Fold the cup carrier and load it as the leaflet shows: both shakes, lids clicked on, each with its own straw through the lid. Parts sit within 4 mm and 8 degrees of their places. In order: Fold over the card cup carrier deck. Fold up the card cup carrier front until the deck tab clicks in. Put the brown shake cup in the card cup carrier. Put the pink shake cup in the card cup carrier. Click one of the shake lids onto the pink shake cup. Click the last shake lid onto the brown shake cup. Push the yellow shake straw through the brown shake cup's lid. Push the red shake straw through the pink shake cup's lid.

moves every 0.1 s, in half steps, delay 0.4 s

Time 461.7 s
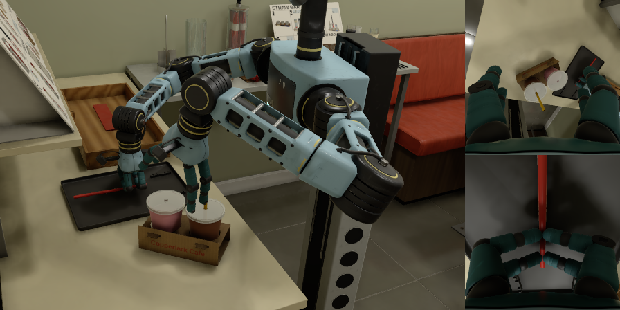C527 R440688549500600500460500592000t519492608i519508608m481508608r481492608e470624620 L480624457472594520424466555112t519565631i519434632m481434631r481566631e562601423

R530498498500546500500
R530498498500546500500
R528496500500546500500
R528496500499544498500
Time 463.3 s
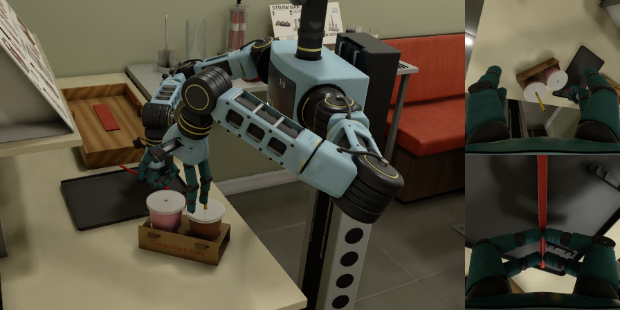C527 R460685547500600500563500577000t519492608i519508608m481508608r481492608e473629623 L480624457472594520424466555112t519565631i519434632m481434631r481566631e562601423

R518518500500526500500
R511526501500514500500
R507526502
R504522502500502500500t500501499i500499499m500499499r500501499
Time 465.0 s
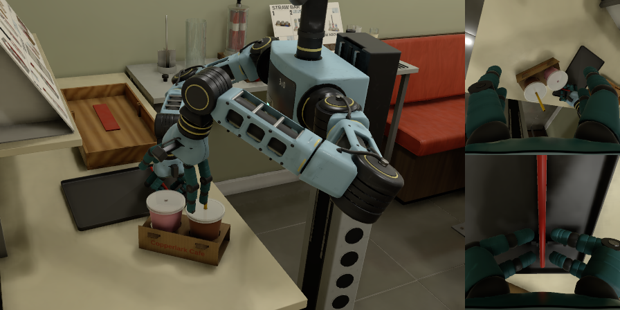C527 R467691547500600500589500546018t519483609i519517609m481517609r481483609e475634623 L480624457472594520424466555112t519565631i519434632m481434631r481566631e562601423

R506502501510500478500
hold
hold
hold
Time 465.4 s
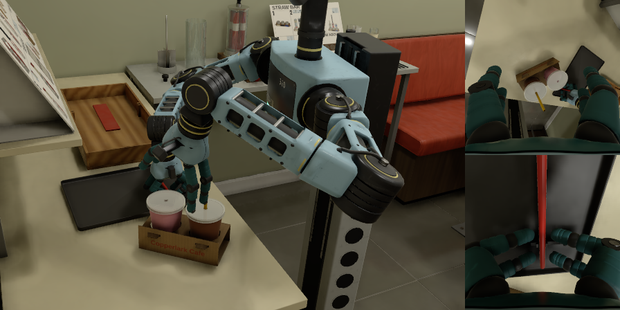C527 R467692547511599506588488546018t519483609i519517609m481517609r481483609e474635619 L480624457472594520424466555112t519565631i519434632m481434631r481566631e562601423

Rt500504501i500495500m500496501r500505500
hold
Rt500505501i500495500m500495501r500505500
Rt500505500i500495500m500495500r500505500
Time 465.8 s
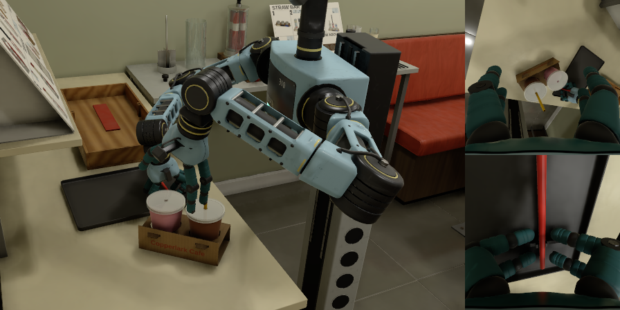C527 R468692547520597510586477545018t519483609i519517609m481517609r481483609e474635616 L480624457472594520424466555112t519565631i519434632m481434631r481566631e562601423

Rt500505500i500495500m500495500r500505500
Rt500506500i500495500m500495500r500505500
Rt500501499i500498499m500498499r500501499
Rt500503496i500495495m500495495r500504496
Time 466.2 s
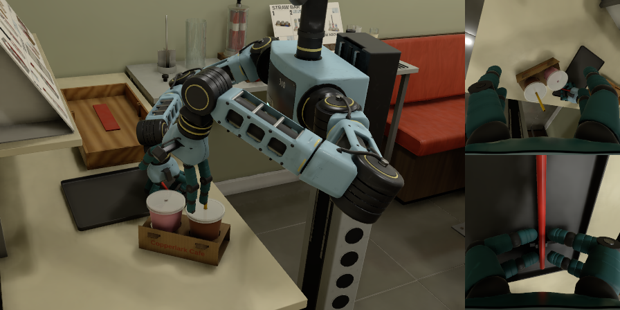C527 R468692547520597510586477545010t519487610i519513609m481513609r481487609e474635616 L480624457472594520424466555112t519565631i519434632m481434631r481566631e562601423

Rt500505494i500491492m500491492r500508493
Ri500490492m500490492r500509493
R500496503i500491493m500491493
R500482503r500507495
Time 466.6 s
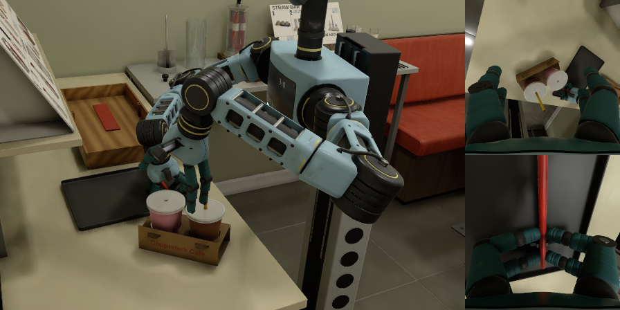C527 R468692547520597510586477545003t519491610i519511611m481510611r481490610e474635616 L480624457472594520424466555112t519565631i519434632m481434631r481566631e562601423

R501464502m500492494
R502442493t500504498
R503426485497502500500
R504422473487504497500
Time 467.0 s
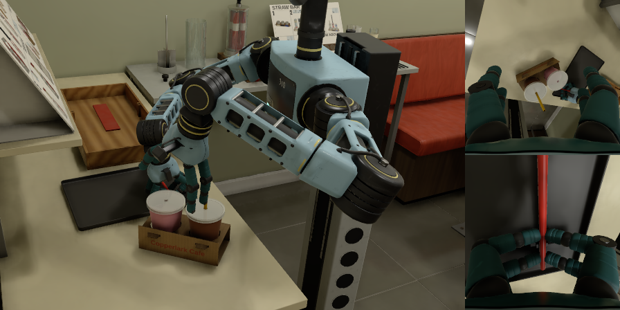C527 R468692547520597510586477545002t519491608i519509609m481509609r481491608e474635616 L480624457472594520424466555112t519565631i519434632m481434631r481566631e562601423

R502424465476506494500
R504426458467508491500
R504424452460510489500
R505420446457510489500
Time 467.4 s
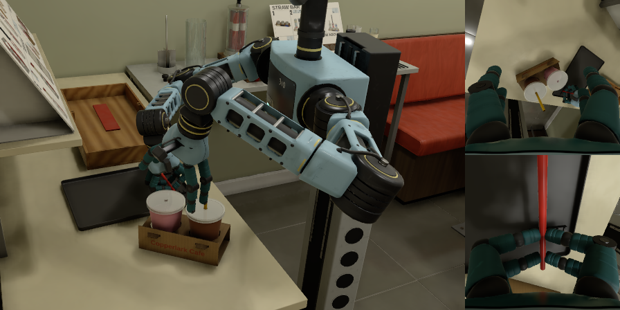C527 R468683545520598509587478545002t519491608i519509609m481509609r481491608e472632615 L480624457472594520424466555112t519565631i519434632m481434631r481566631e562601423

R505416441457510489500
R504416436457510489500
R504416436457512489500
R504416436454512489500
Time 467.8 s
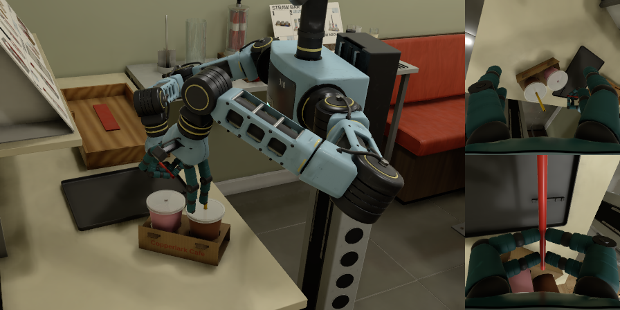C527 R469669537524597491588482544002t519491608i519509609m481509609r481491608e471630616 L480624457472594520424466555112t519565631i519434632m481434631r481566631e562601423

R505416441454512489500
R505420444454510489500
R505426449455510490500
R505434456455510490500
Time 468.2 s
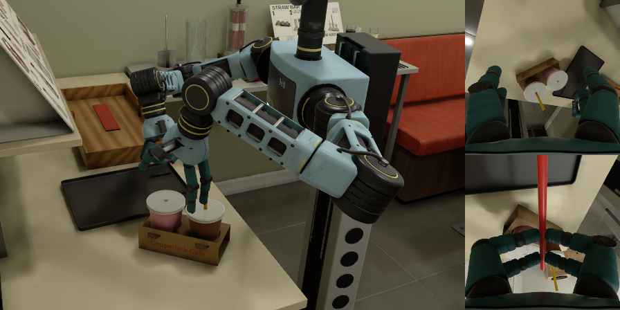C527 R469654525529589465590488543002t519491608i519509609m481509609r481491608e471629615 L480624457472594520424466555112t519565631i519434632m481434631r481566631e562601423

R505444465455512490500
R503450472454512489500
R502454475456512488500
R501456476454510489500
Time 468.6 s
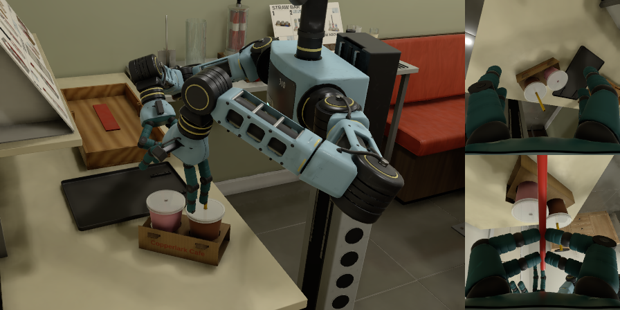C527 R470641515531576443592493540002t519491608i519509609m481509609r481491608e471630614 L480624457472594520424466555112t519565631i519434632m481434631r481566631e562601423

R501458476455510490500
R502462477455512490500
R503466479457512489500
R503470482456512488500
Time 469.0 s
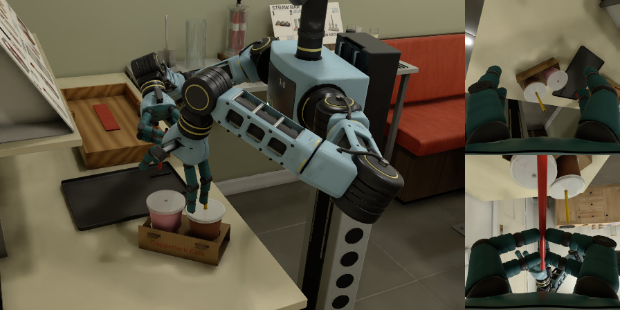C527 R470629507530554421594497534002t519491608i519509609m481509609r481491608e474636615 L480624457472594520424466555112t519565631i519434632m481434631r481566631e562601423

R504472483455510490500
R503474482461510491500
R505478478468508493500
R507494474479506494500m500491493r500507496
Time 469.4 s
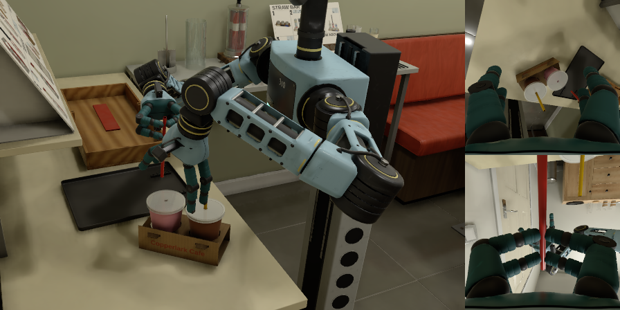C527 R470621502527529408596500528002t519491608i519509609m481509609r481491608e479643615 L480624457472594520424466555112t519565631i519434632m481434631r481566631e562601423

R507510474
R506518482
R502518493
R503510500
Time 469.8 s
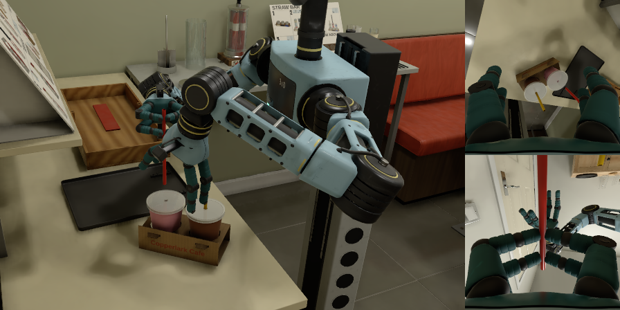C527 R471616499523507403597500523002t519491608i519509609m481509609r481491608e485651613 L480624457472594520424466555112t519565631i519434632m481434631r481566631e562601423

R503504503
hold
hold
hold
